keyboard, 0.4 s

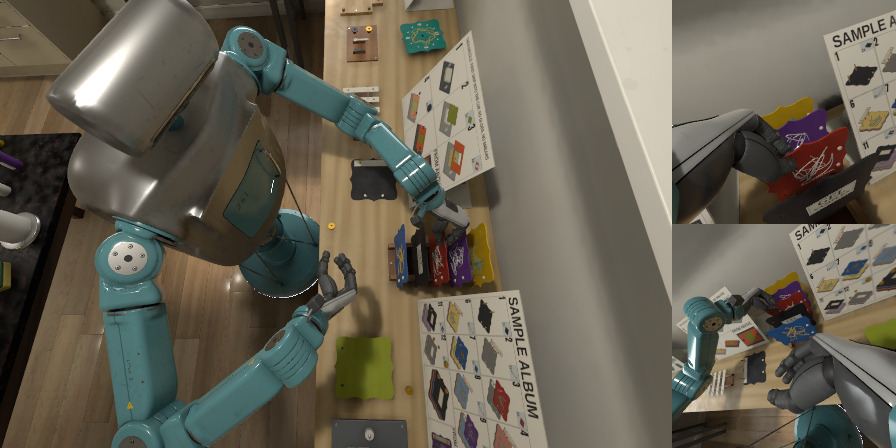R -45 620 130, -15 32 94, 76 64 -10, 20, tips 15 29 124, 21 65 126, 4 64 125. L 225 749 198, -4 91 -42, -100 -5 0, 0, tips 15 -39 124, 22 -50 125, 5 -51 124. Base. Camera 1718, -6 95 32, 100 6 0

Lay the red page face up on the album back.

R> x1 L> r19 index 0 1 0
